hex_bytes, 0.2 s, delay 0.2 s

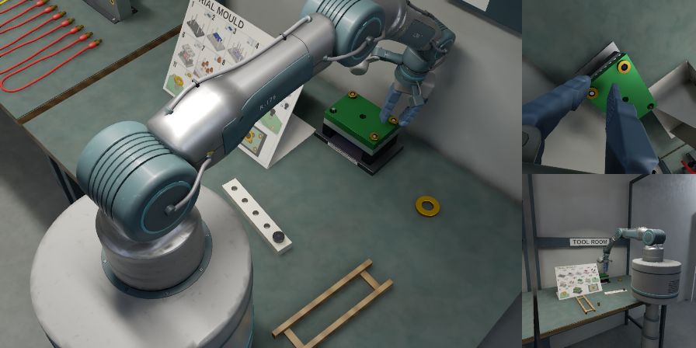R 304 1019 980, -20 98 3, -96 -20 17, 31. Base. Camera 1156, 0 79 62, 100 0 0

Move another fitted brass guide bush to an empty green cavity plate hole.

7AC7DE8147CE7899C0A87800800800
